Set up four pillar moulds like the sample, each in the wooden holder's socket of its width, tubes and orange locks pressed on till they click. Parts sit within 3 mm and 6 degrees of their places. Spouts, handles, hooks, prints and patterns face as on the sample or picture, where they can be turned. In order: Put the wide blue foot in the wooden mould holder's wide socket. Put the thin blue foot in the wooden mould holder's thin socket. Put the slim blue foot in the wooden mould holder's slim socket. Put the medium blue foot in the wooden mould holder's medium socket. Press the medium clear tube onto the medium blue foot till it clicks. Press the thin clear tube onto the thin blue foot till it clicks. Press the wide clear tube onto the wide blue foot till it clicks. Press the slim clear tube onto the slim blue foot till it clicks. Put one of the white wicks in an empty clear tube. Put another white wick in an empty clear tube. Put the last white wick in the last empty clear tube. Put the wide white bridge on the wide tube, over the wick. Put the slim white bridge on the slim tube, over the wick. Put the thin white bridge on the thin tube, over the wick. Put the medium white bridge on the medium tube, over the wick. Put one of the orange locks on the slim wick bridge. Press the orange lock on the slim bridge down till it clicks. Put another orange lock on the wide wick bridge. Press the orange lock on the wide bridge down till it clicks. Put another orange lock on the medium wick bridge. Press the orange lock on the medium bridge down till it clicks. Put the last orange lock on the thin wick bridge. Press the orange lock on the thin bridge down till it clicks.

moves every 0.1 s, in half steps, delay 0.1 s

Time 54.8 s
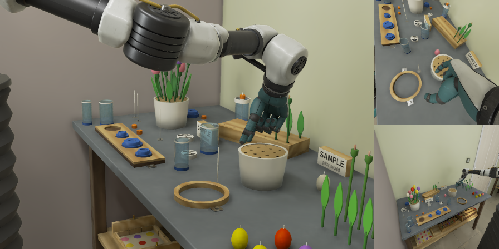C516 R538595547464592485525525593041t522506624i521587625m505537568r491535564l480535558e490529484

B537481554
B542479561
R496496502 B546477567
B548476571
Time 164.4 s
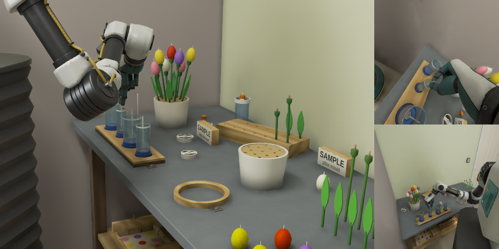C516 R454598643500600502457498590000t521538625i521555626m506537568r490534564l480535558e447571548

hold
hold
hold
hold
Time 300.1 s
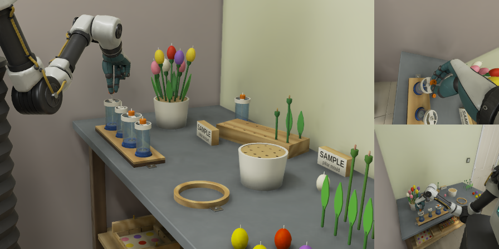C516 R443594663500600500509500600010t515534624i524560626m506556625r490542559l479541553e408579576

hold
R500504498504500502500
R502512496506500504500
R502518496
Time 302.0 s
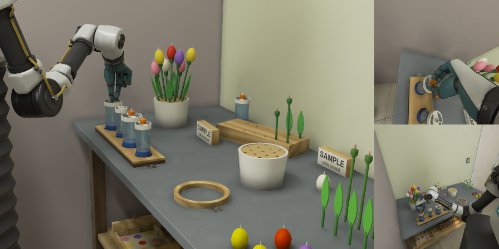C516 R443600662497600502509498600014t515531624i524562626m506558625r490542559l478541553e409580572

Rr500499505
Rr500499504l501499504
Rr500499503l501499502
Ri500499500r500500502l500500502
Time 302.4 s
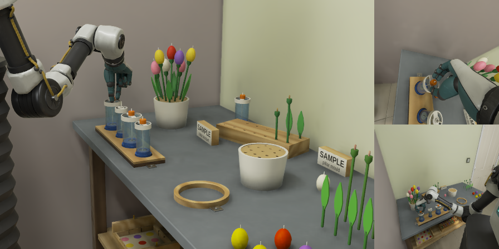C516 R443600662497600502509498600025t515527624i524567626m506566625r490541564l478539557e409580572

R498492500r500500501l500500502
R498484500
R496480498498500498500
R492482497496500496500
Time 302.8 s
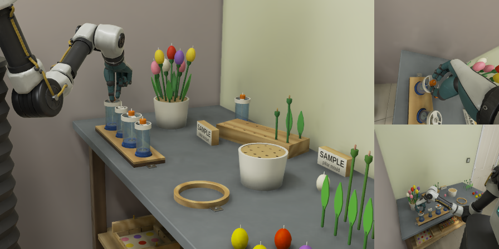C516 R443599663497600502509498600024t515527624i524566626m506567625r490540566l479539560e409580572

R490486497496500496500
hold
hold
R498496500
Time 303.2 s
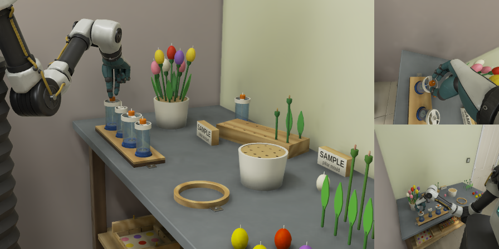C516 R442597662500600500509500600024t515527624i524566626m506567625r490540566l479539560e408580574

hold
Rt500511500i497493500m498492501
hold
Ri498493500m498491500
Ri499493500m500493499
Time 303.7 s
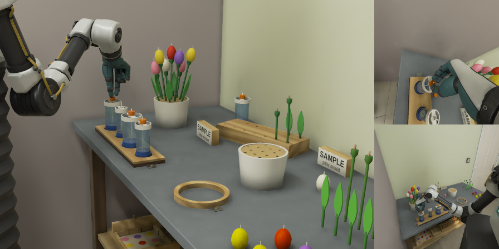C516 R443596662500600500509500600009t515536625i521560626m504560626r490540566l479539560e408580574

hold
hold
hold
hold
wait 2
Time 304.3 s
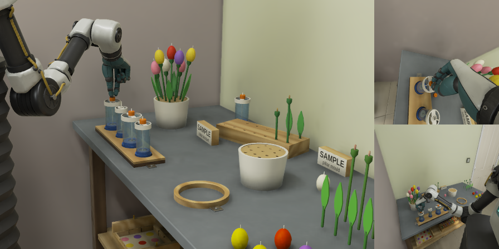C516 R442596662500600500509500600001t515538624i521554626m504554625r490540566l479539560e408580574

R496506500
R496514500
R496518500
R496524496i501501500m499502501
R496524496i501504500m499504501
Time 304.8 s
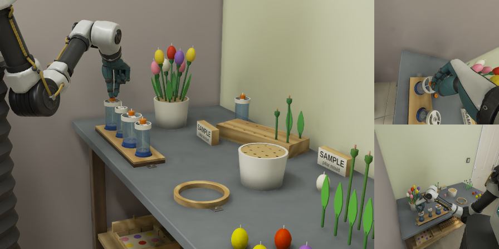C516 R442597663500600501509499600000t515538624i521552625m504553625r490540566l479539560e407580574

Ri502507501m498506502
Ri502508502m498507503
Rt501501500i501509503m499505503
R494520496i501506502m501500500
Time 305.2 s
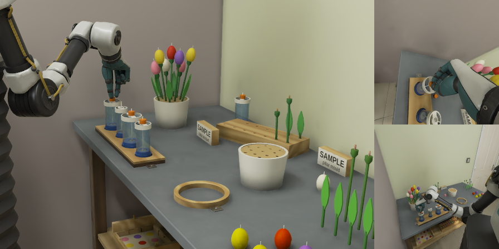C516 R442598663500600502509498600002t515538624i521553624m503558626r490540566l479539560e407580574

R496514496t499500500i500502501m501498499
R498508498t500498500i500501500m500499499
R498502498t500496500i500503500m499502499
R498498500t500494500i500505500m499505499
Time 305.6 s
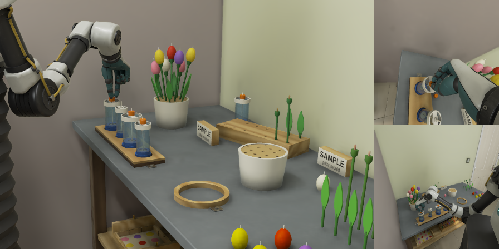C516 R442598662500600501509499600002t515538624i521553624m503558626r490540566l479539560e407580574

R498490500t500486500i501517501m501511499
R496482500t500489500i502520502m502510500
R496472500i502511501m503506500
R498466500i501501501
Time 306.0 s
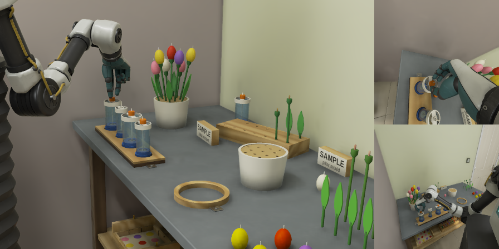C516 R442596662500600500509500600026t515527624i522568625m503567625r490540566l479539560e407580574

R498474500m502500500
hold
hold
hold
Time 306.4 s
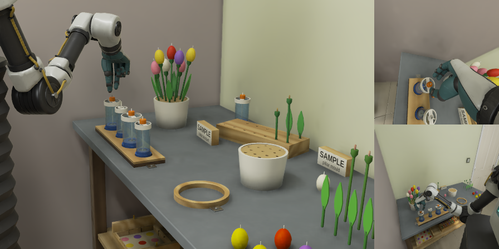C516 R442592662500600500509500600030t515524624i523569626m506569625r490540566l479539560e408579576

R518496499502496498500
R538496497506492497500
R559506491511488493500
R570518484511484491500
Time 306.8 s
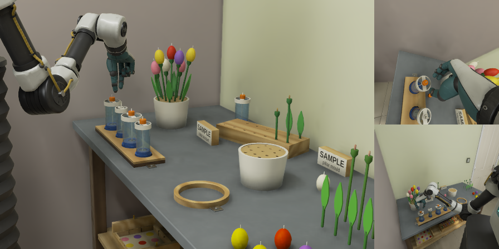C516 R448592662502600503505497600030t515524624i523569626m506569625r490540566l479539560e413578574

R570532478509482493500
R562540477508480495500
R545552486502484500500
R528558500496490504500
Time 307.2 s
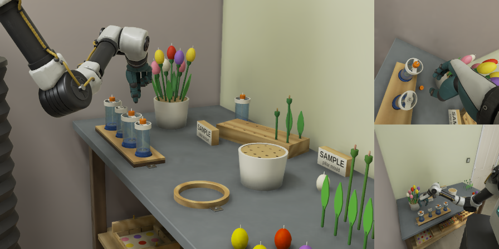C516 R463600658505599509491491599030t515524624i523569626m506569625r490540566l479539560e429574562

R509566515490494505500
R494568524487498507500
R488558519490500505500
R491540511494500502500
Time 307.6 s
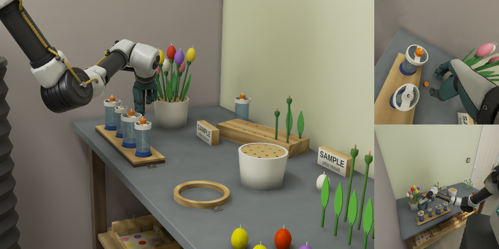C516 R465613660501600503488497599030t515524624i523569626m506569625r490540566l479539560e428573568

R496520504
hold
hold
hold
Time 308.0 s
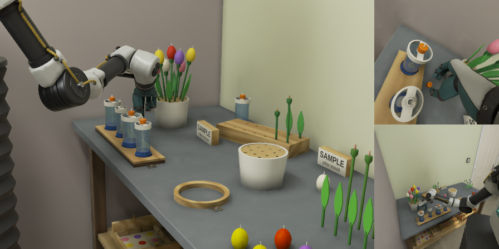C516 R464619662500600500488500599030t515524624i523569626m506569625r490540566l479539560e426574571

hold
R498514500
R500532498
R500536498
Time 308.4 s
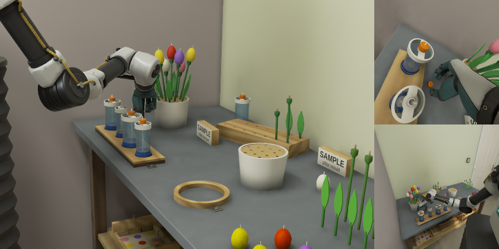C516 R464621662500600500488500599030t515524624i523569626m506569625r490540566l479539560e426574571

R498526498
R498512500
hold
hold
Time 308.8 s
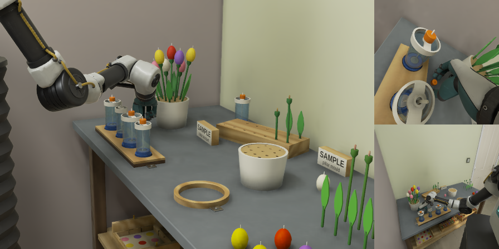C516 R464627662500600500488500599030t515524624i523569626m506569625r490540566l479539560e425574572

hold
Rt500505500i500494500m500495500
hold
Ri500494500m500495500
Rt500504500i500494500m500495500
Rt500504500i500494500m500495500
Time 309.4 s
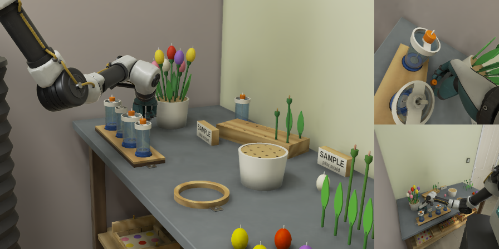C516 R464627662500600500488500599020t515529624i523563626m506564625r490540566l479539560e425574572

Rt500504500i500493500m500495500
Rt500502500m500494500
Rt500499500i500499499m500495500
hold
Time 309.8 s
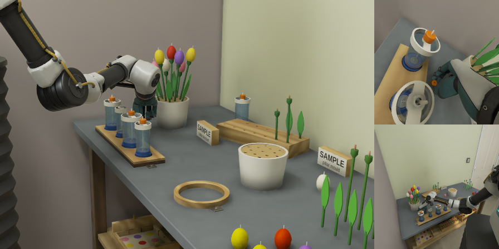C516 R464626662500600500488500599013t515531625i524558627m506558626r490540566l479539560e425574572

Rt501507498i499495498m500499498l500500499
Rt501510498i499494499r500500497l501500497
Rt501508498m500500499
Rm500498500r500500497l501500497
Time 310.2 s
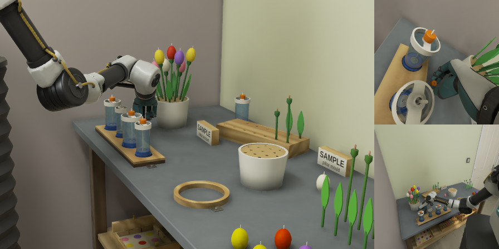C516 R464627662500600500488500599011t515531624i524557626m507557625r490540565l479539559e425574572

Rr500500497
Ri499494498l500501498
Rr500501498
Rl500501499
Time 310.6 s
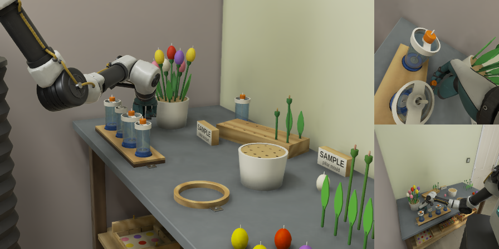C516 R464626662500600500488500599011t515531624i524557626m507557626r490540561l479539556e425574572

Rt501508499r499501499l500501499
Rr499501499
Rt501508498
R496490498r500501499l500500499
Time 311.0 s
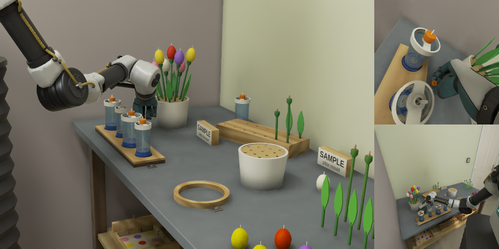C516 R464626662500600500488500599011t514531625i524557626m507557626r490541560l479541554e425574572

R496476498500498500500i499494498
R499452492500492500500t502508498
R497428482500482500500r500500499
R494414471500474500500m499497498
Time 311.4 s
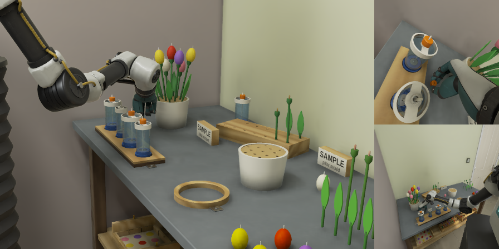C516 R464622661500600500485500599011t514531624i524557626m507557626r490542559l478541553e426574571

R491408465500470500500t502509498i498493498r500500499l500500499
R485410463500472500500
R475412458500478500500m500498500
R464426453498486502500
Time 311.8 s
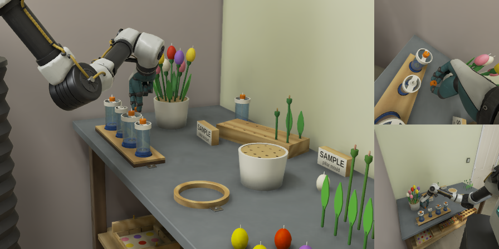C516 R463604654501600501466500594010t514531625i524557626m506556625r490542558l478541553e436570564

R454442450498490502500
R456468454500492502500
R466498469
R481512484
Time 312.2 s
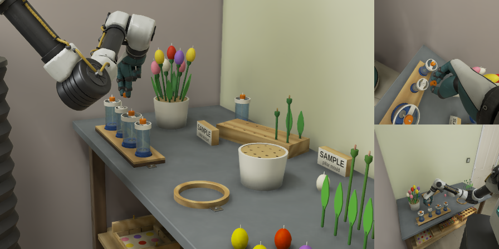C516 R454592644500600500458500591011t514531625i524557626m506557626r490542558l478541552e442566551

hold
hold
hold
hold
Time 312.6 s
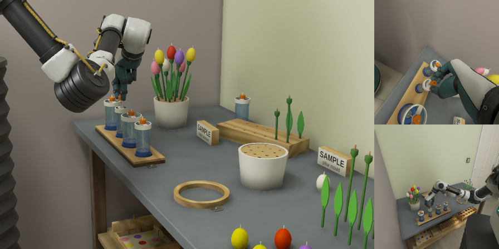C516 R452594642500600500458500591011t514531625i524557626m506557626r490542558l478541552e442566548

hold
R498504504500500502500
R498512506502500504500
R496516504
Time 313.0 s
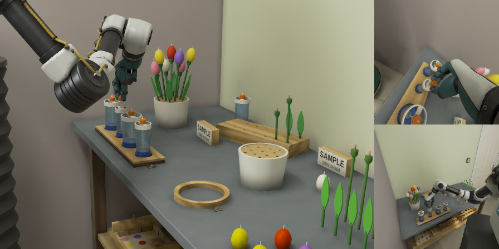C516 R452595643498600500458499591011t514531625i524557626m506557626r490542558l478541552e441566549

R496518502
R498518502
R498516500500500500500
R498508500
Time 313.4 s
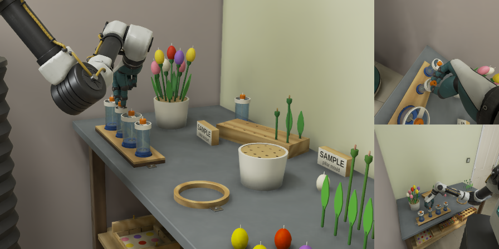C516 R452599643497600501458498591011t514531625i524557626m506557626r490542558l478541552e439568549

hold
hold
hold
Rt501505499i499495498m500499499
Rt500501500i500499500m500499500
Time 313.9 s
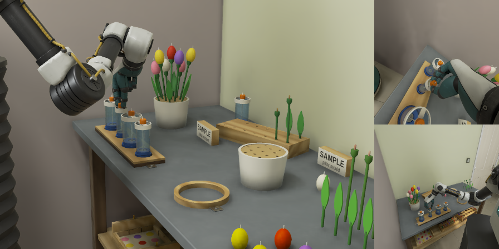C516 R452600643497600501458498591011t514531625i524557626m506556626r490542558l478541552e439568549

Rt500499500i500502500m500502500
Rt500497500i500504500m500504500
Rt500494500i499509500m500509500r500500501l500500501
Rt501493499i499510499m500509500r500500503l501498502
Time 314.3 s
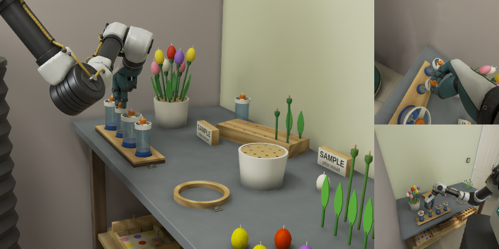C516 R452600643497600501458498591014t514529625i524559626m506558626r490542558l478541552e439568549

Rt501499500i500506500m500506500r500500504l501498503
Ri500502500r500500504l501498503
Rt500503500r500500502l500500502
Rr500500502l500500502
